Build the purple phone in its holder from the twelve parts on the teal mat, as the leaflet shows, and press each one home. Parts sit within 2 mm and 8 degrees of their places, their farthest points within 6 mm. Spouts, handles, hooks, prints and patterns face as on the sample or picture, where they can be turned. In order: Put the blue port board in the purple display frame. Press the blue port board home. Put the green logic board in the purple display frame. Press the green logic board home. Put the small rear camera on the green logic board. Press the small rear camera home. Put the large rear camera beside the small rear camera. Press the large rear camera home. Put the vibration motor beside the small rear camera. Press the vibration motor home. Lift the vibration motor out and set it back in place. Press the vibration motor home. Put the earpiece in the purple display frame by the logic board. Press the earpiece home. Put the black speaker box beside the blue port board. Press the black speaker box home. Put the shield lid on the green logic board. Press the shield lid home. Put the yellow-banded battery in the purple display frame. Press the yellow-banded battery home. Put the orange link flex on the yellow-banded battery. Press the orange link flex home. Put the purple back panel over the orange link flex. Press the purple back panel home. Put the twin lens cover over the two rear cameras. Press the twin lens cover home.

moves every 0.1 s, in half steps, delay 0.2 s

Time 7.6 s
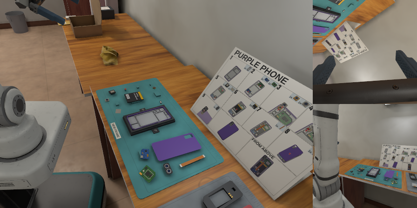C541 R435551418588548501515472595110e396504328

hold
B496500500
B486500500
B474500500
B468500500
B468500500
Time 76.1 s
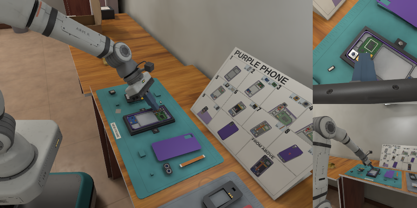C541 R508621382559576474460500409000e400532364

hold
R500506500502500498512
R498510500501500496500
hold
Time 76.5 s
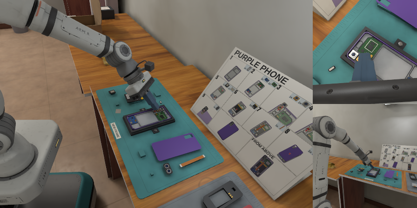C541 R508621382559576474460501409000e400532364

R500502502
hold
hold
hold
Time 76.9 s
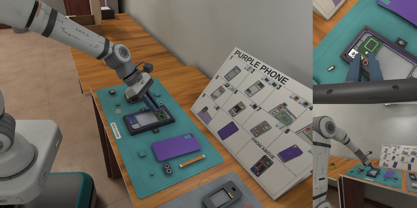C541 R508622382560575475460502409012e400532364

R500506500
R500510498
R500510498
R500508500
R500508500
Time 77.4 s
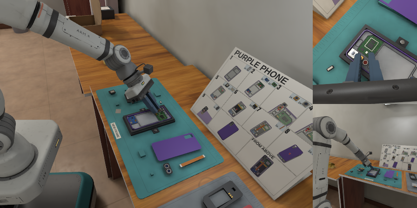C541 R508623382561575475460502409012e400532364

R500510500500500500500
R500510500500500500497
hold
hold
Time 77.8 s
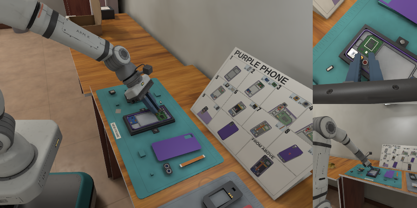C541 R508623382561575475460502409012e401532364

hold
hold
hold
R500502500
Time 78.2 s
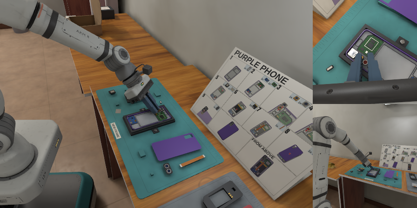C541 R508623382562575475460502409009e400532364

R500496500
hold
hold
hold
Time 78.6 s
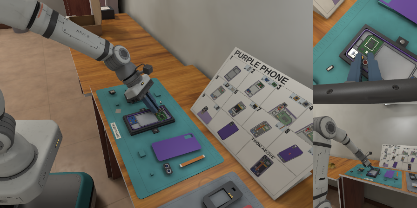C541 R508623382561575475460502409009e400532364

R500494500
R500486500
R500472500
R502458500
R502444500
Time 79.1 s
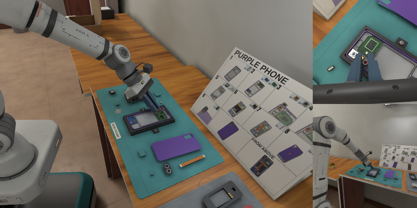C541 R508622382561575475460502409009e400532364

R500436500
R500438500
R500446500
R502464500
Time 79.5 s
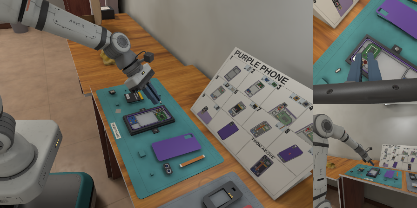C541 R508611382561575475460502409009e395531362

R500480500
R500496500
R500512500
R500534500
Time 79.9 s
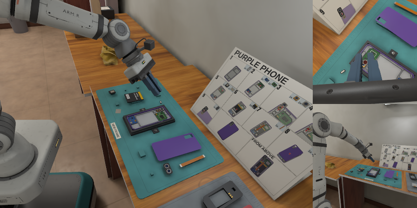C541 R508602382561575475460502409009e393530361

R500548500
R500558500
R500560500
R498552500
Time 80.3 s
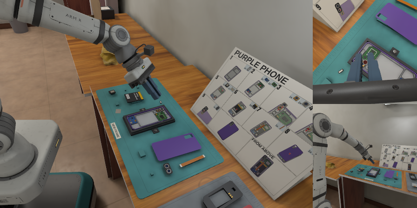C541 R508608382561575475460502409009e395531361

R498538500
R500524500
R500514500
hold
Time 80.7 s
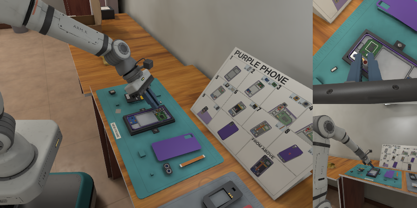C541 R508619382561575475460502409009e399532363

hold
R500500500
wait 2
R500504498
R498508498
R498508500
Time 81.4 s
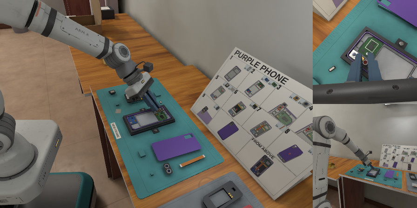C541 R508621382561575475460502409009e400532364

R498506500
R500504500
R500504500
hold
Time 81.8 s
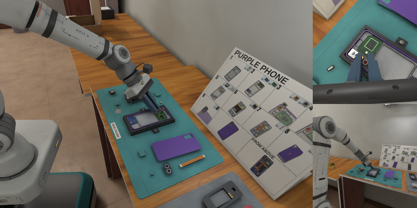C541 R508623382561575475460502409009e400532364

R500502500
hold
hold
R500500500500500500504
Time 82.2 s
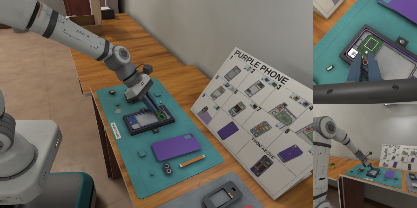C541 R508623382561575475460502409009e400532364

hold
hold
hold
R500498502
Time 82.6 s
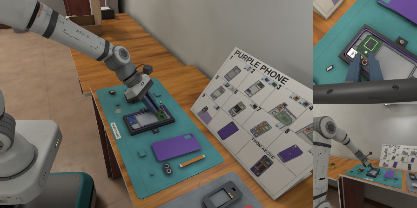C541 R508623381561575475460502409013e400532364

R500492502
R500488502
R500488500
R500494498500500500497
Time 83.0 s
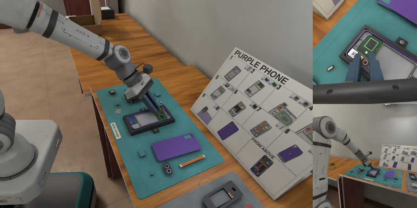C541 R508622382561575475460502409013e400532364

R500498500498502500500
R500500500496500503496
hold
R500500500500500500497
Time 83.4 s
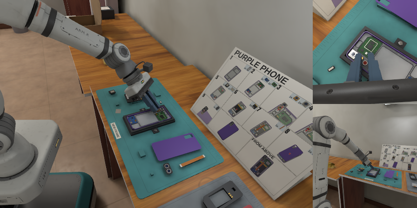C541 R508621382561575474459501409007e400532364

hold
R500500500
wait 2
R500504500
R500510500
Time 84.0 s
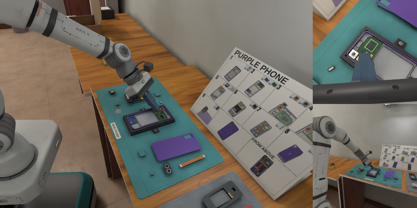C541 R508621382560575473459500409000e400532364

R500514500
R500518500
R500522500
R502532498
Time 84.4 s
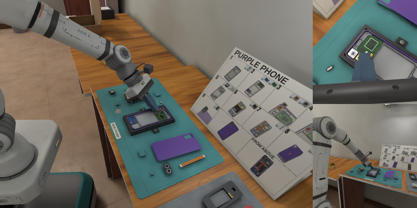C541 R508623382561575473459500409000e401532364

R502536498
R502538498
hold
hold
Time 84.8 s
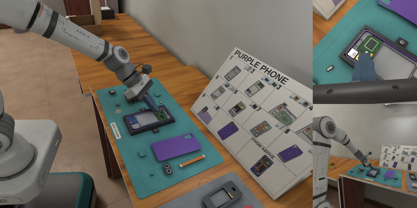C541 R508623382563573473459501409000e401532365

R502526500
R500514500
R500502500
R500490500
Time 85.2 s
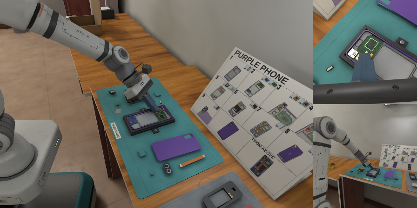C541 R508623382562574473459501409000e401532365

R500484500
R500484500
hold
hold
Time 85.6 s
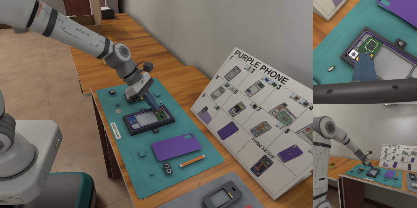C541 R508621382561575473459500409000e400532364

hold
R500492502500498500500
R503486506500496502500
R506486515501488504500
R510490527501478506523
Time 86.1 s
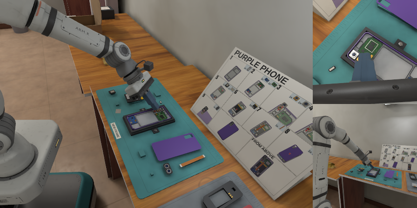C541 R508620382560575474460500408000e399532364

R513494534501470506500
R514498540501464508500
R516500542501462510500
R516500542501464510500
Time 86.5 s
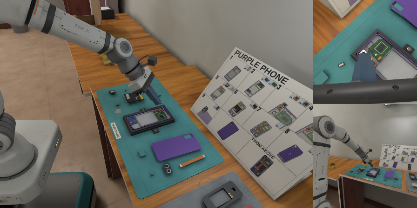C541 R510618387560578483474499404000e399532363

R516500540501464508500
R514502538501468508500
R508510527501476506500
R504520516501486504500
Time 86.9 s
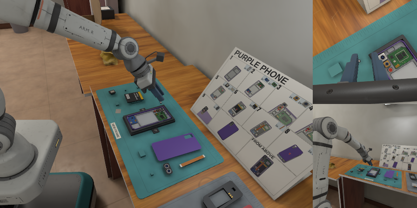C541 R514618396557582500501499400023e402533364

R503522506
R500518502500498500500
R498510500
hold
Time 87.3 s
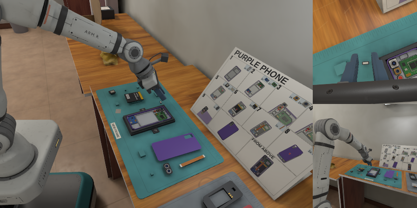C541 R515621400554584507512500401023e406534365

hold
hold
R500508500
R500516500
R500520500
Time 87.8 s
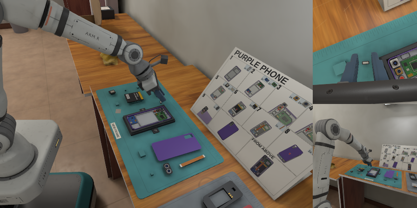C541 R515623400554584507513500401023e406534365

R500516500
R500510500
R500506500
hold
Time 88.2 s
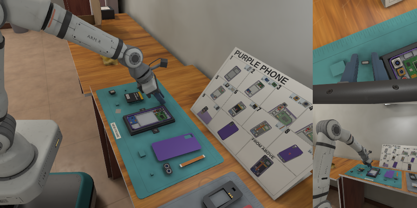C541 R515626400554584507513500401023e407534366

hold
R500498500500500500497
R500498500500500500496
hold
hold
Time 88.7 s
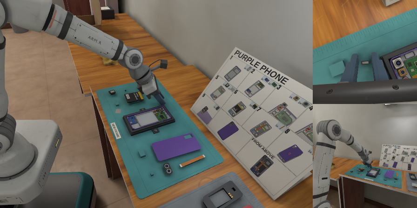C541 R515627400554584507513500401023e408535366

R500500500500500500497
hold
R500500500500500500497
hold
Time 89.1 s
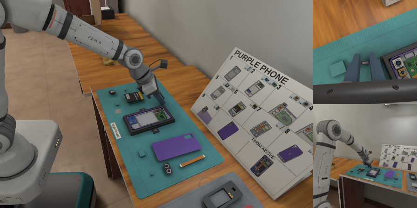C541 R515627400554584507513500401015e408535366

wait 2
R498486500
R500472500
R500462498
R501462494500498500500
R504472483502492498500
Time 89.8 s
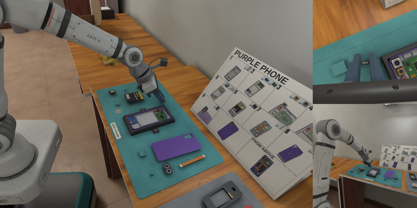C541 R515624400554584507513500401014e407534365

R506484473505486495500
R508494458507480493500
R511498450507476493500
R512500446507474491500
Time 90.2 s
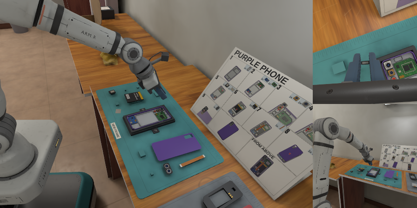C541 R516618397555583512518502402014e404533363

R511500448507476491500
R508504458505480491500
R508508471503484493500
R504512483
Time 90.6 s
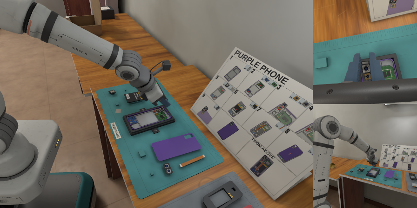C541 R518618387556578526536506407014e403532357

R499510492
R498506500
hold
R500500500500498500500
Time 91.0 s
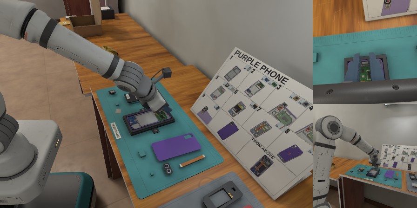C541 R519620382556576532543506410014e404533356

R500500500
hold
hold
R500504500
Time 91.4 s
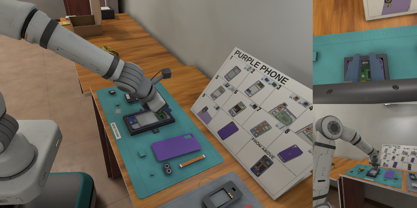C541 R519620382556576532544506410014e405533356

R500510500
R500514500
R500512500
R500508498
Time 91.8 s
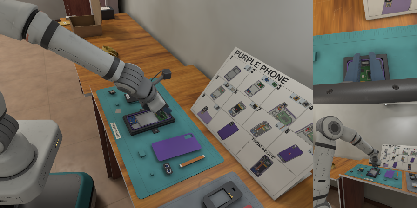C541 R519621382556576532544506410014e405533356

R500504498
R498502500
hold
hold
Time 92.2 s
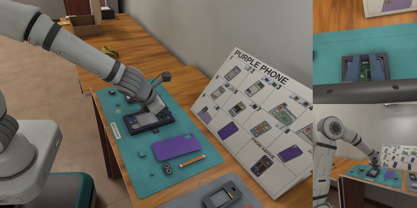C541 R519623382556576532544506410014e406533356

hold
R500498500
R500496500
hold
hold
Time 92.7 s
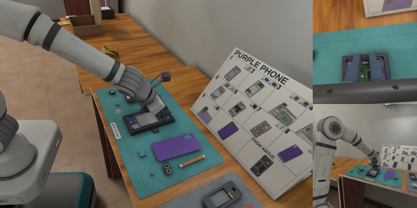C541 R519623382556576532544506410014e406533356

hold
R500494500
R500488500
R500474500
R500460500
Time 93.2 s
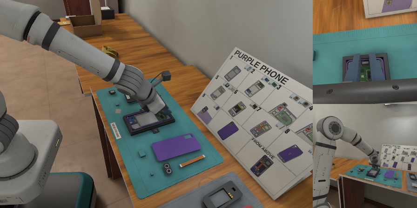C541 R519622382556576532544506410014e406533356

R500444500502500498500
R500438498
R502440498
R502448500
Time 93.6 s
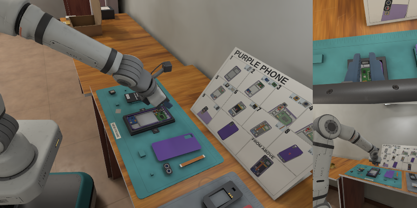C541 R519613382557576533544506410014e402532355

R500462500
R500480500502500498500
R500498500
R500514500
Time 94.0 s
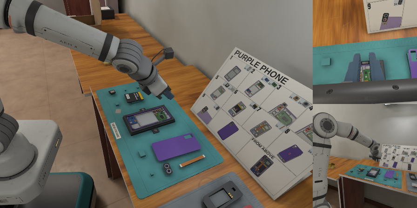C541 R519603382557575533544506410014e398531355

R500532500
R500546500
R500556500
R498558500
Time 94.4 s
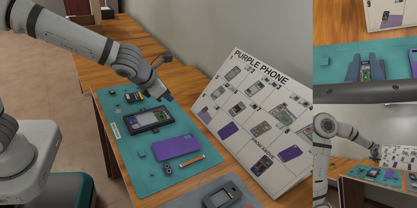C541 R519608382558575533544506410014e399531355

R498552500
R498538500
R500524500498500500500
R500514500
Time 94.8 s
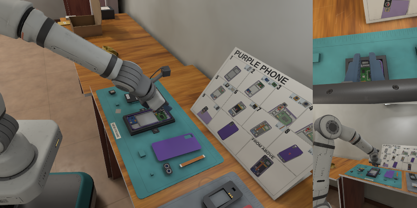C541 R519619382558575533544506410014e403532355

hold
hold
hold
R500502500
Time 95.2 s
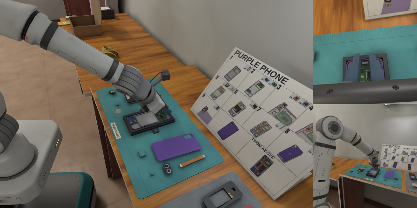C541 R519622382558575533544506410014e405533356

R500506500
R498508500
hold
R500502500
hold
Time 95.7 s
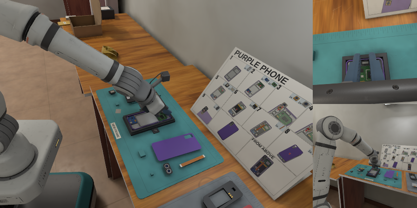C541 R519623382558575533544506410014e405533356

hold
R500500500
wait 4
R498502502
hold
hold
